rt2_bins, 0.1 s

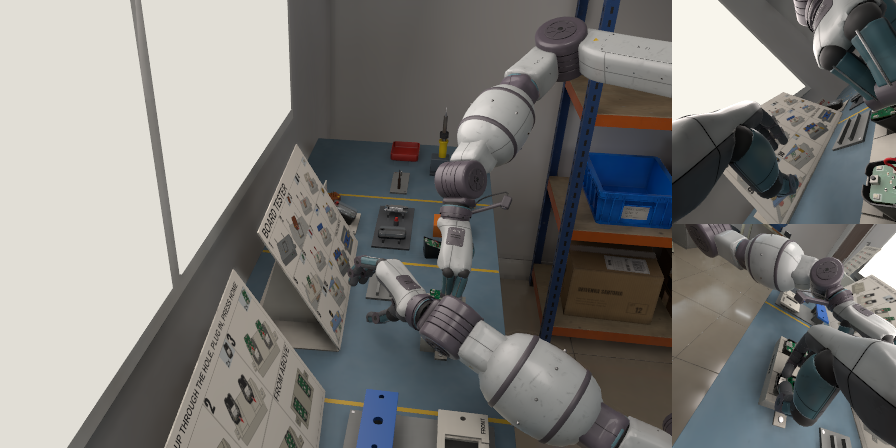R 655 -48 848, -1 -1 -100, 12 99 -1, 1, tips 24 42 134, 27 70 135, 9 55 79. L 830 30 889, 59 -40 -70, -40 61 -68, 57, tips 21 -19 153, 30 -97 155, 5 -97 154. Base. Camera 709 1095 1660, 15 -86 -49, -99 -17 0

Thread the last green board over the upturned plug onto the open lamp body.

0 128 128 128 128 128 128 251 128 128 128 128 129 128 128 128 128 128 128 128 128 128 128 133 128 128 128 128 128 128 128 128 128 128 128 128
